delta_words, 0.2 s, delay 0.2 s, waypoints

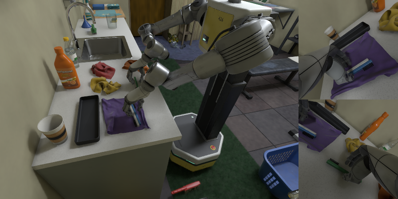R -64 556 804, 0 100 1, -98 0 -21, 30, tips 15 27 134, 25 74 136, 6 74 135, -11 74 131. L -60 555 548, 0 100 0, 93 0 36, 30, tips 15 -28 134, 25 -73 135, 6 -74 135, -11 -74 131. Base. Camera 1505, 2 66 75, 100 -3 0

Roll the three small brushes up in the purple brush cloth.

R right 2 down 18 tipaway 0 close 1t500500500i500500499m500500500r500500500 L down 16 cw 1 open 1t500500500i500500500m500500501r500500500 B500501500
